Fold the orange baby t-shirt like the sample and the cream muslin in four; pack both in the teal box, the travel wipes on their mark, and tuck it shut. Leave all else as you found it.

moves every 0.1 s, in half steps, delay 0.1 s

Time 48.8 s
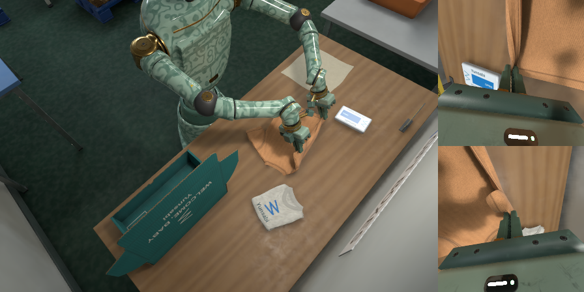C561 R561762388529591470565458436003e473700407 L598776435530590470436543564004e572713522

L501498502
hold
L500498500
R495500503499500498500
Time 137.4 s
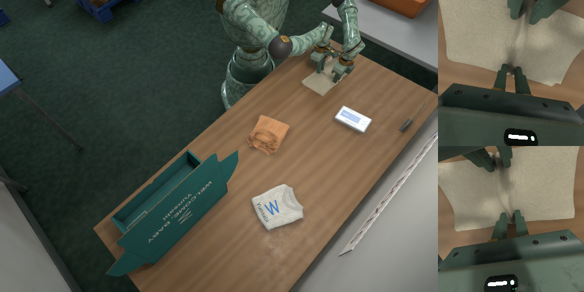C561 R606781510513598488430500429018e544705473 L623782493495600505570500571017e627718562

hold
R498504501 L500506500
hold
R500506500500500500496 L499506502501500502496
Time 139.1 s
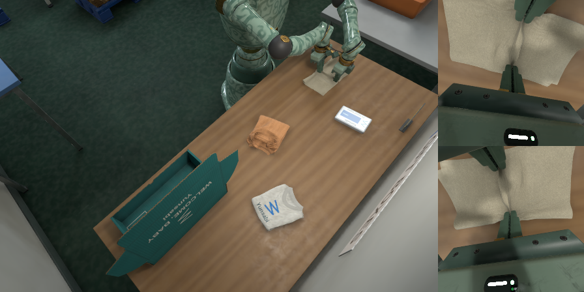C561 R606781510513598488430500429002e544705473 L623782493495600505570500571002e626718562

hold
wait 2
R500496500 L501496502
R500486500 L499484502
R500468500 L500466500
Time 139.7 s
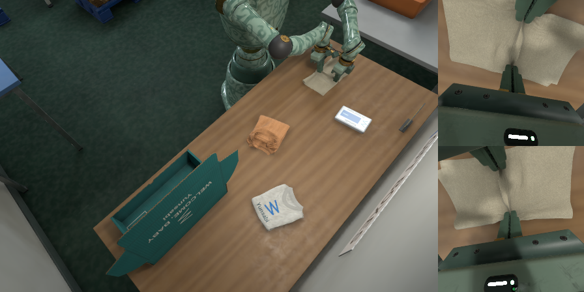C561 R606781510513598488430500429002e545704473 L623782493495600505570500571002e626718562

R499454502501500502500 L498452501
R501444502 L498442501
R500438500 L499436502
R498434501 L499430502
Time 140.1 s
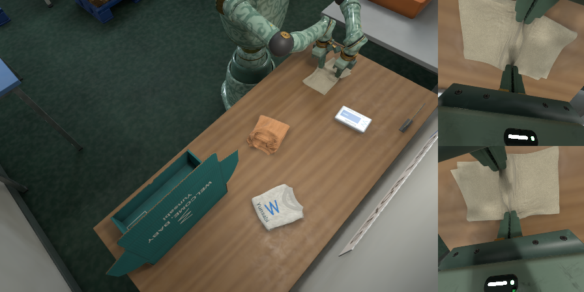C561 R606772510512599488430500429002e545698472 L623773493495600505570500571002e629714562

R497432503502498499500 L499430502
R494430502502492499500 L497430505501494502500
R492430500501486502500 L496432509501486502500
R487436499501480502500 L497438513502478501500
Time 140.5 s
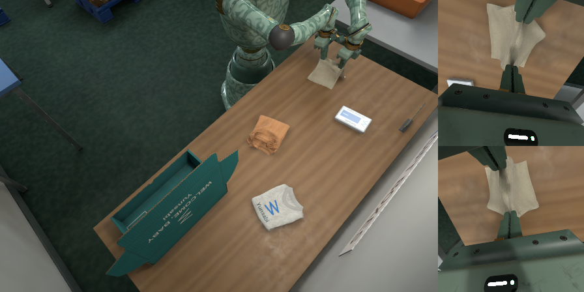C561 R605758510513599489432501427002e543689470 L623758493495600504569500572002e633707562

R484446500501476502500 L499446519502474501500
R481456499501472502500 L497456519502472501500
R483466498501472502500 L495466520502472501500
R485474498500472500500 L495476520501472502500
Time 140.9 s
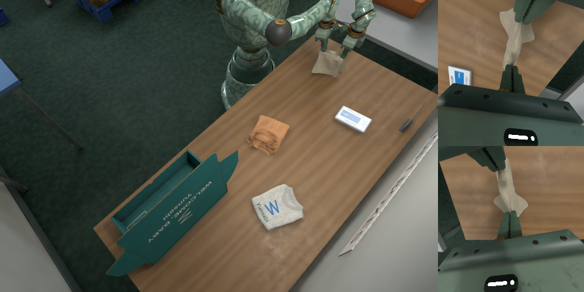C561 R602746509513599492445500416002e539682467 L622746497493600504555500584002e637699565

R483478498500472500500 L495478520501472502500
R484480500501472502500 L493480522501472502500
R485480498501472502500 L493480522502472501500
R487482497501470502500 L493480520502472501500
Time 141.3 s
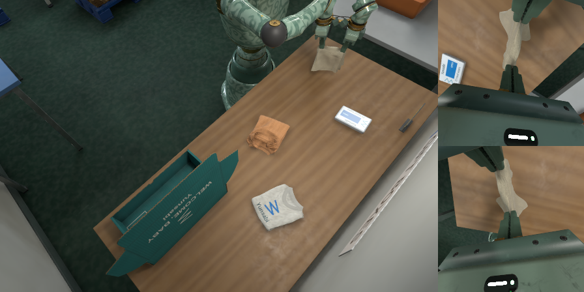C561 R599741509515599494462501408002e535680464 L622741500492600503538501592002e642695569

R487482497498472501500 L493480520500472500500
R485484500500472500500 L492482523500472500500
R487482499501472502500e485508491 L492482523501470502500
R487484497501472502500 L491484521501470502500
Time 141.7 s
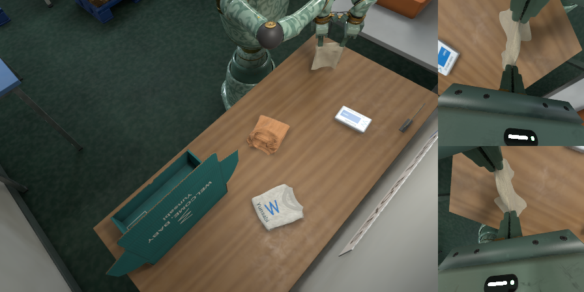C561 R596737508515599498485501401002e531680462 L620737505491600501516500599002e645691573

R489486499498472501500 L489486521501472502500
R489484499498472501500 L488484524501472502500
R487484499501472502500 L488484524501472502500
R487486499501472502500 L488486524500472500500
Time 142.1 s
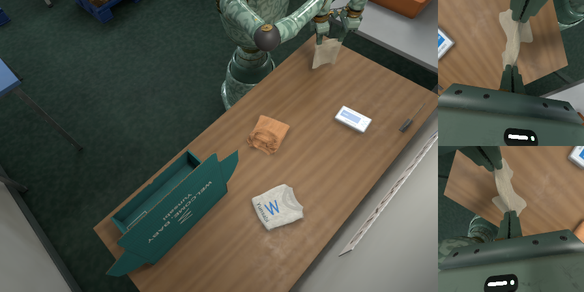C561 R594733508514599501506500400002e529681461 L618733510490599499493500600002e648687578

R490486501501472502500 L485486522502472499500
R490486501499472502500 L486486524501472502500
R490486501498472501500 L484486525501472502500
R492488500500472500500 L483486523501472502500
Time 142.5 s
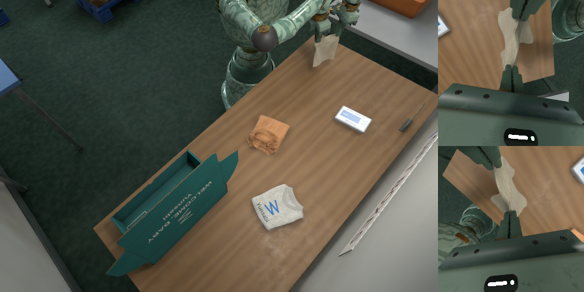C561 R591730507513599504527501404002e527681460 L615730515490599497472500596002e650683582

R492488500501472502500 L483488523501472502500
R492488500499472502500 L483488523500472500500
R492488502498470501500 L481488524500472500500
R492490502498472501500 L481488522500472500500
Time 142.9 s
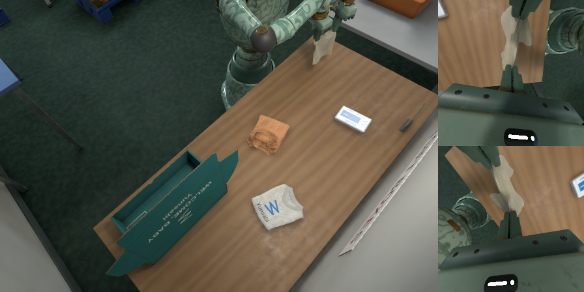C561 R590728507511599507547501412002e526682460 L611728520490599494453500588002e651678586

R492490502499472502500 L481490522501472502500
R494492502501474502500 L483492521501474502500
R494494502500478500500e500512500 L484494519501478502500
R494494502498484501500 L487494514502484499500
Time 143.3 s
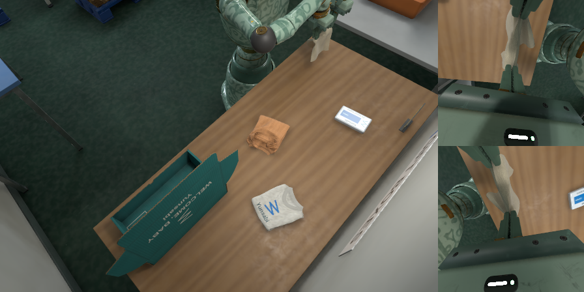C561 R589726508509599509565501424002e526682460 L607726524491599492435500576002e652674588

R494496502498488501500 L490496511502490499500
L496498507500496500500
hold
hold
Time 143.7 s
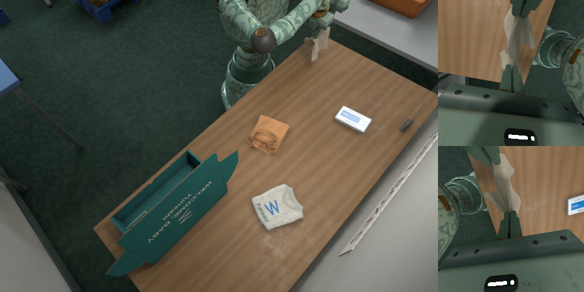C561 R588725508508599509572501430002e526684460 L605725526491599491429500570002e652672589

hold
hold
hold
hold
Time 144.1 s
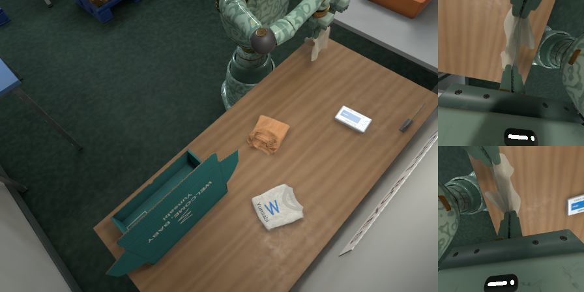C561 R588725508508599509572501430002e526684460 L605725526491599491429500570002e652672590

hold
hold
hold
hold
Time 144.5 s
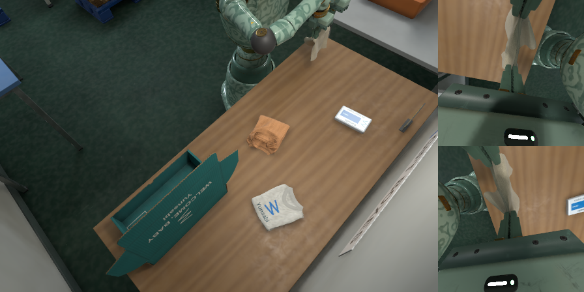C561 R588725508508599509572501430002e526684460 L605725526491599491429500570002e652672590

hold
hold
hold
hold
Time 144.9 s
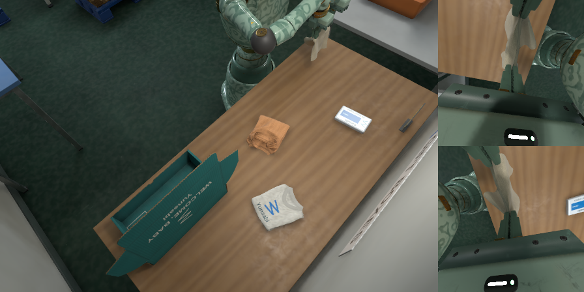C561 R588725508508599509572501430002e526684460 L605725526491599491429500570002e652672590

hold
hold
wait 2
B500498500
B500494500
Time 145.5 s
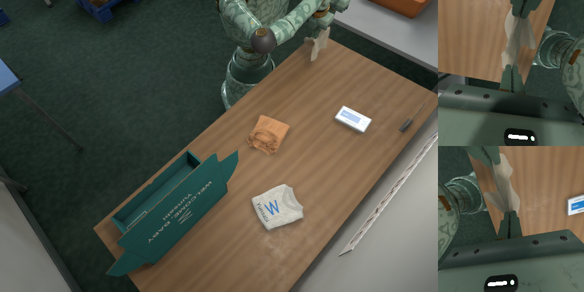C561 R588725508508599509572501430002e526684460 L605725526491599491429500570002e652672590

B500490500
R497498497 B500486500
L500500500 B500482500
B500478500
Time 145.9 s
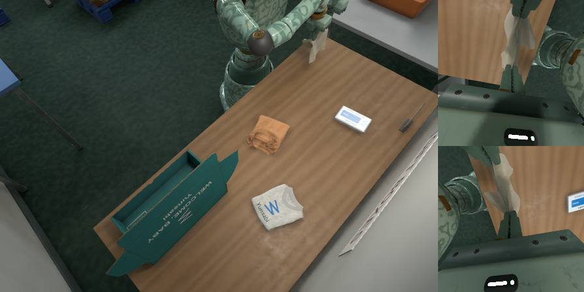C561 R585725505508599509572501430002e523684457 L601725522491599491429500570002e649672587

B500475500
B500471500
B500467500
B500464500
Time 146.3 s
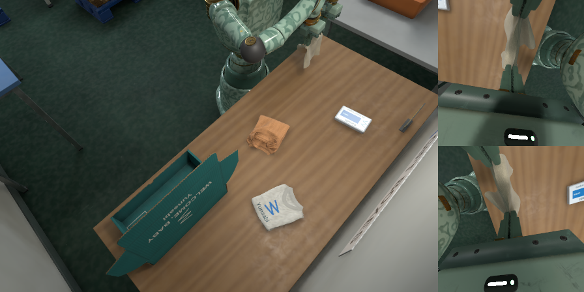C561 R578725498508599509572501430002e516683449 L595725516491599491429500570002e641672579

B500461500
B500457500
B500455500
B500452500
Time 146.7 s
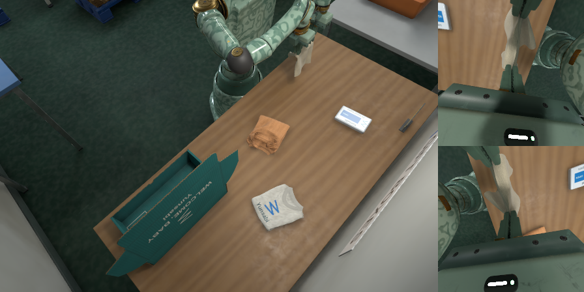C561 R564725484508599509572501430002e504683437 L581725502491599491429500570002e630672567

B500449500
B500446500
B500444500
B500442500
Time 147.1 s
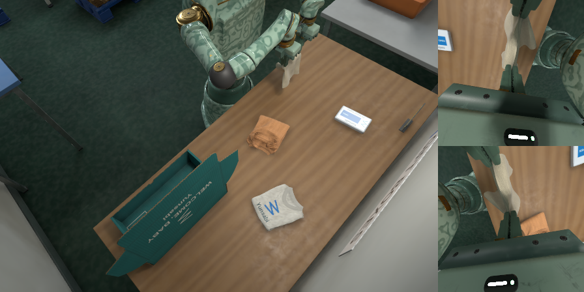C561 R548725468508599509572501430002e489683422 L565725486491599491429500570002e614672552

B500440500
B500439500
B500436500
B500435500
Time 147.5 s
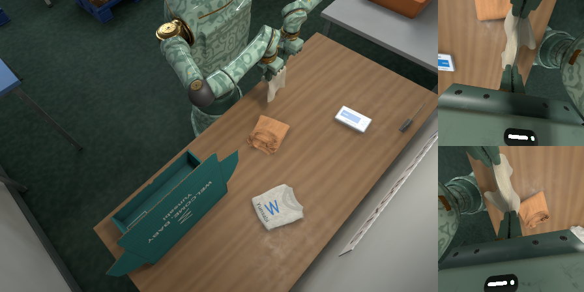C561 R530725450508599509572501430002e470683404 L547725467491599491429500570002e596672533

B500435500
B500435500
B500434500
B500433500
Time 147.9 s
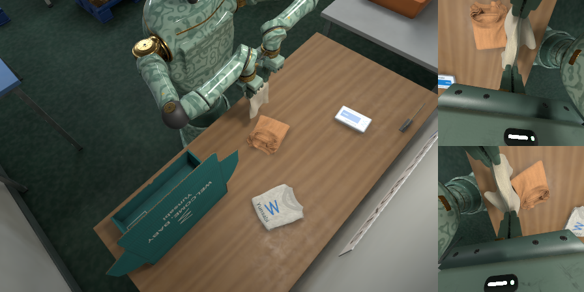C561 R510725429508599509572501430002e450683383 L527725447491599491429500570002e576672513

B500432500
B500434500
B500434500
B500434501
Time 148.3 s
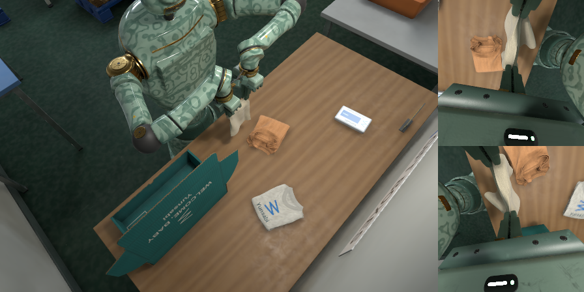C561 R489725409508599509572501430002e430683363 L506725426491599491429500570002e556672492

B500435500
B500436500
B500438500
B500438500
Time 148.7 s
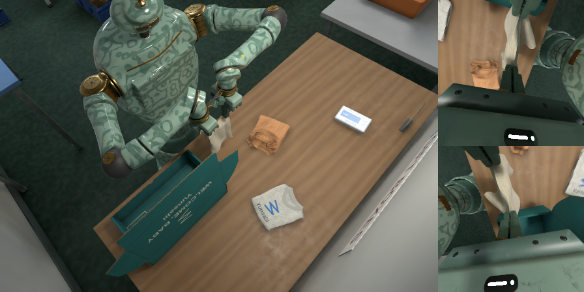C561 R470725389508599509572501430002e410683343 L486725406491599491429500570002e536672473

B500441500
B500443500
B500444500
B500447500
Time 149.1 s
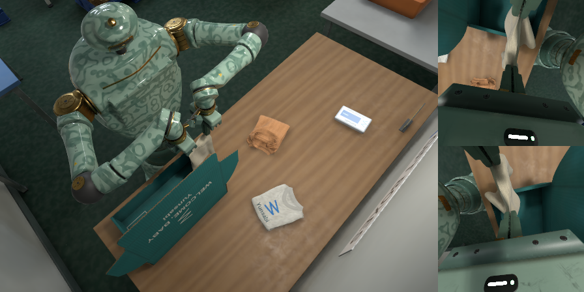C561 R452725371508599509572501430002e392683324 L469725388491599491429500570002e518672454

B500450500
B500453500
B500456500
B500459500
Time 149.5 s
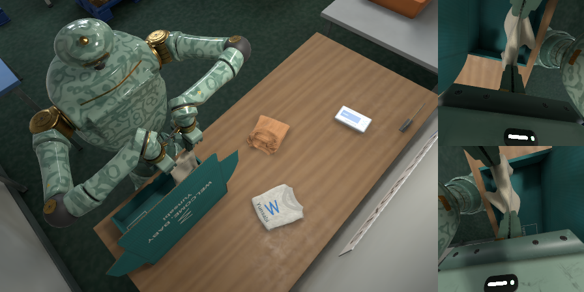C561 R437725355508599509572501430002e376684309 L453725373491599491429500570002e502672438

B500461500
B500465500
B500469500
B501472500
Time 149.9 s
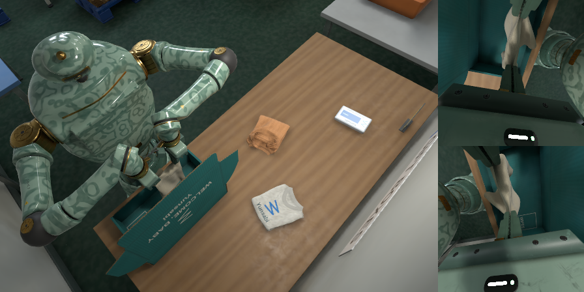C561 R425725344509599510572501430002e365683297 L442725361491599491429500570002e490672426

B501475500
B500479500
B499483500
B500487500
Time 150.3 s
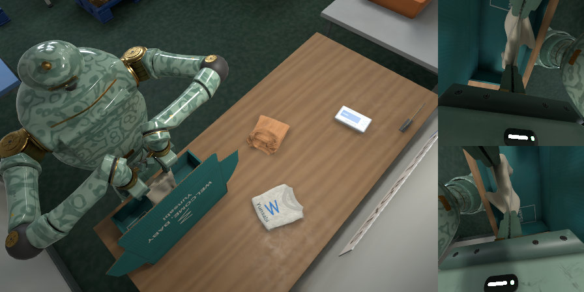C561 R418725336508599510572501430002e357684289 L435725354491599491429500570002e483672419

B500492500
B500495500
R500500500
hold
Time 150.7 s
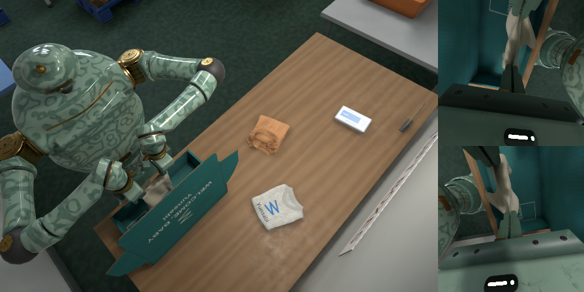C561 R416725334508599509572501430002e354684286 L433725352491599491429500570002e480672416

hold
hold
hold
R498498501500500500500 L498498501500500500500
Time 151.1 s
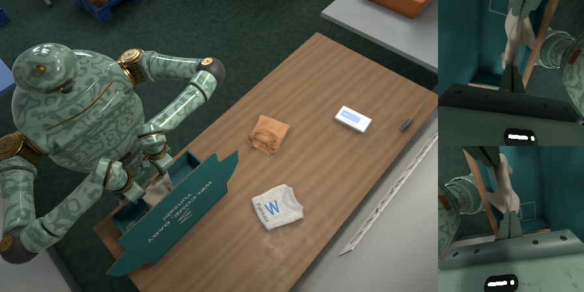C561 R416725334508599509572501430002e354684286 L433725352491599491429500570002e480672416

hold
hold
R500500500
hold
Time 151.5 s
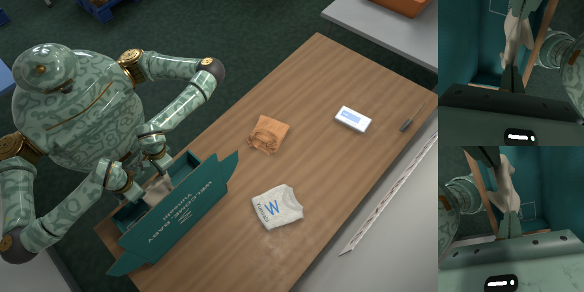C561 R416725334508599510572501430002e354684286 L433725352491599490429500570002e480672416

L501500502
hold
hold
hold
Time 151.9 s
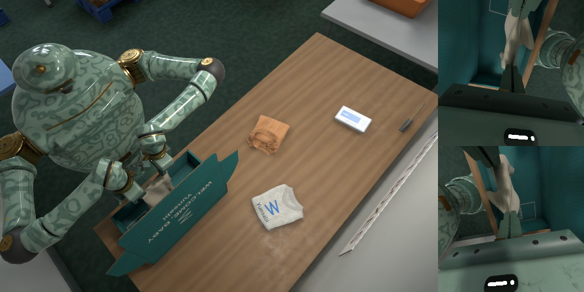C561 R416725334508599510572501430002e354684286 L433725352491599491429500570002e480672416

hold
hold
hold
hold
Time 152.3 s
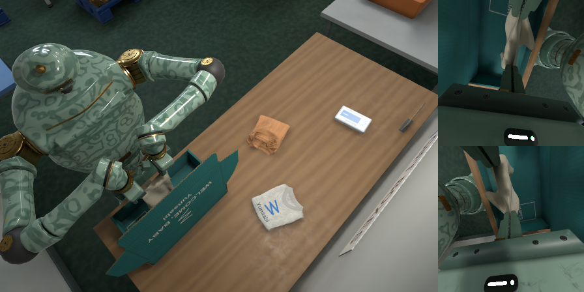C561 R416725334508599510572501430002e354684286 L433725352491599491429500570002e480672416

hold
R496506501 L498506501
R496514501 L496514499
R494522500 L493522498
R492530500 L491528498
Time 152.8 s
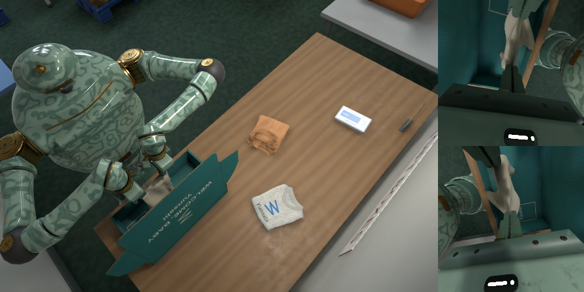C561 R416726334508599510572501430002e354685286 L432727352491599491429500570002e480673415

R490538501498502501500 L489536497500502500500
R490540501 L487540497
R490538503 L489538497
R490534503 L491534496499500498500
